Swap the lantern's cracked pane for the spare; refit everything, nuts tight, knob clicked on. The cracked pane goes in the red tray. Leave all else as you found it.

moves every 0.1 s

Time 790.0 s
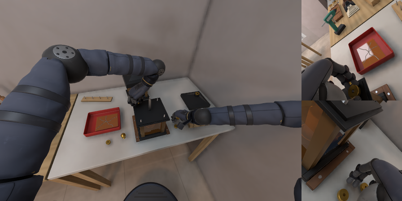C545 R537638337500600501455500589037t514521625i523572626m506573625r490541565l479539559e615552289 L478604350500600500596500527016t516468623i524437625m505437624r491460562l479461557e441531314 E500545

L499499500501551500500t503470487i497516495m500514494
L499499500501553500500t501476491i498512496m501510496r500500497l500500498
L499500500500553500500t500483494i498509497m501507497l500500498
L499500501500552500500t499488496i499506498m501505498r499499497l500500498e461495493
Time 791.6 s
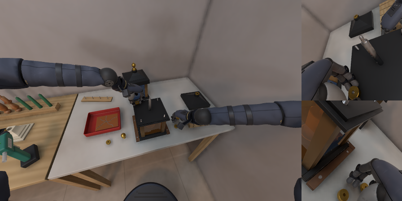C545 R538638337500600501455500589037t514521625i523572626m506573625r490541565l479539559e615552289 L478604350500600500420500441018t514471624i523438625m506438625r490457556l478458551e392532298 E500545

L501500500500535500500t501485495i499505498m500505498e492552507
L501500500500539500500t501488497i499504499m500504499e501553510
L500500500500543500500t501489497i499503499m500503499
L501500500500549500500t500487497i499505499m500504499
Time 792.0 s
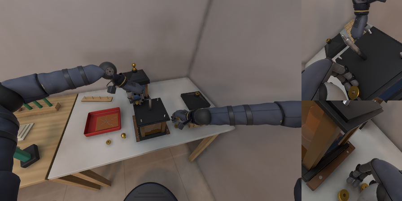C545 R538638337500600501455500589037t514521625i523572626m506573625r490541565l479539559e616552289 L478604350500600500400500492018t516470624i523436625m506437625r490457556l478458551e392551302 E500545

L501500500500552500500t499488497m500505498
L501500499500554500500t499489497e542507524
L501500499500554501500t499491498i500505499m500504499
L501500499500554501500t499493498i500504499m500503499e551496521
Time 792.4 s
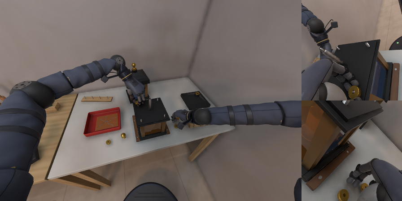C545 R538638337500600501455500589037t514521625i523572626m506573625r490541565l479539559e616552289 L478603350501600500423501563018t516470624i524436626m506437625r490457556l478458551e408555311 E500545

L501500499500554501500t498494498i500503499m500502499
L501500499501554501500t498496499i499502499m500501499r500500501l501500501e550494513
L501500499501554502500r500500502l501501502e548485509
L501499499501554502500t499493498i499503499m500502499r500501503e543479506
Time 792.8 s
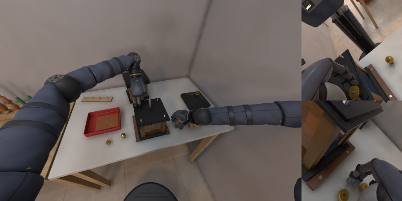C545 R538638337500600501455500589037t514521625i523572626m506573625r490541565l479539559e615553289 L478604350503600500480500598019t515471624i524436625m506437625r490458557l478458552e428552316 E500545

L500499500500547502500t499494499r500500501e534478502
L500499500500528502500t500499500i500501500m500501500r500500499l500499499
Lt500502500i500499500m500499500
L499500499t500503500i500498500m500497500r500500498
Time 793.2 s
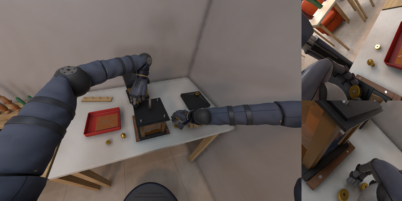C545 R537638337500600501455500589037t514521625i523572626m506573625r490541565l479539559e615552289 L478604350502600500533500594021t516472625i524435625m506437625r490458558l478458552e436547317 E500545

Lt500504500i500497500m500496500
Lt500504500i500496500m500495500
Lr500501502l500501501
Lr500502503l500502504
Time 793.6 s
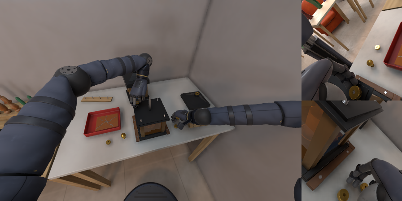C545 R537638337500600501455500589037t514521625i523572626m506573625r490541565l479539559e615552289 L478604350501600500533500594030t516476625i524431625m506432625r490458557l478459552e436547317 E500545

L500500500500494500500t499500500i500499500r500501506l500501504
L500500500500473500500l500500503e487501499
L499500500500454500500m500499501r500500503l500500503
L498500501500446500500r500500502l500500502e461502495
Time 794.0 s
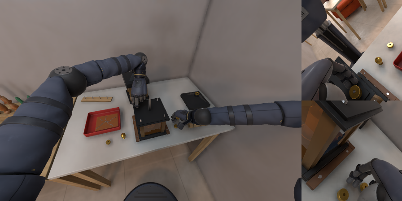C545 R537638337500600501455500589037t514521625i523572626m506573625r490541565l479539559e615552289 L478604350500600500508500600031t515476625i524430625m506431625r490459562l478460556e431547317 E500545

L498500500500445500500r500500502
L499500500500444500500r500500502l501500501e449498487
L500500499499444499500r500500502
L500500500500444499500e448491478
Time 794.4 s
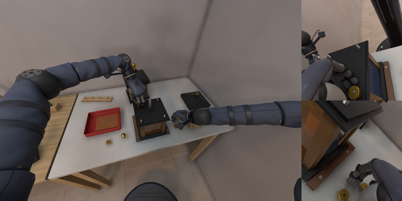C545 R537639337500600501455500589037t514521625i523572626m506573625r490541565l479539559e615553289 L478604350499600500426499568031t515476625i524430625m506430626r490460565l479460558e411547312 E500545

L500500500500444499500l500501501
L499500500500444499500e460481475
L499500499500447499500
L500500499500455499500m500500499e483469481
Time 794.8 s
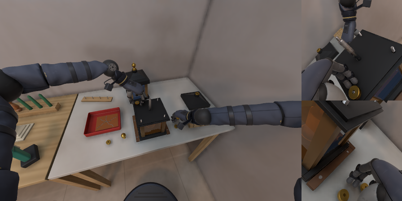C545 R538639337500600501455500589037t514521625i523572626m506573625r490541565l479539559e616553289 L478604350500600500400500494031t515476625i524430625m506430626r490460566l478461559e395539302 E500545

L501500499500462499500
L501500500501466500500e509455490
L501499500501472500500
L500499499500478500500m500500501e523458494
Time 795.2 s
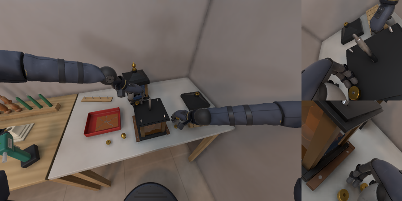C545 R537639337500600501455500589037t514521625i523572626m506573625r490541565l479539559e615553289 L478604350500600500415500447031t515476625i524430625m506430625r490460566l478461559e397523297 E500545

L500500499499481500500e533456494
L500500500500482500500e540456493
L500500500500482500500e531470494
L500500499499480500500e513489498
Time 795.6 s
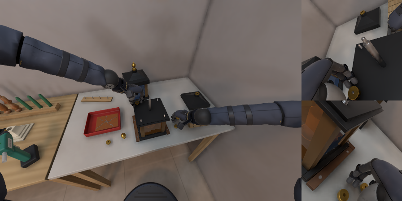C545 R537638337500600501455500589037t514521625i523572626m506573625r490541565l479539559e615552289 L478604350500600500432500426031t515476625i524430625m506430626r490460566l478461559e410506295 E500545

L499500499499474500500e494510505
L499500501500467500500e487522510
L499500502501462500500e494524514
L501500501501455500500e506525519
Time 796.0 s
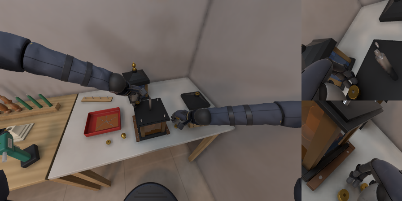C545 R538639337500600501455500589037t514521625i523572626m506573625r490541565l479539559e616553289 L478604350500600500471500404031t514476625i524430625m506430626r490460566l478461559e408513298 E500545

L502500500500449500500t501500500
L501500500499445500500
L501500500499444500500
L501500499500445501500e540516519
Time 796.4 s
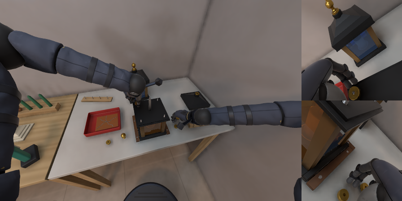C545 R537639337500600501455500589037t514521625i523572626m506573625r490541565l479539559e615553289 L477604350501600500547500412031t515476625i524430625m506430626r490460566l478461559e420518306 E500545

L501500499499445501500e532529520
L500501499499445500500
L500502499499445500500t500495500i500504500m500505500e533517510
L501501499499445500500t500494500i500505500
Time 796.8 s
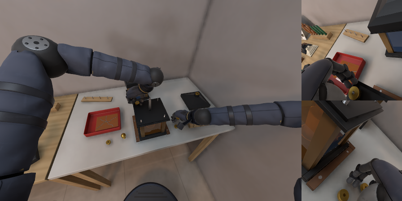C545 R538639337500600501455500589037t514521625i523572626m506573625r490541565l479539559e615552289 L478604350501600501596500473029t515475625i524431625m506431626r490460566l478461559e434527312 E500545

L501500499499448500500i500505500m500505500e524515506
L500500500499467500500t500494499m500503499
Lt502482494i499509497m500509496r500500498l501500498
Lt503471488i498514495m499514493r500500497
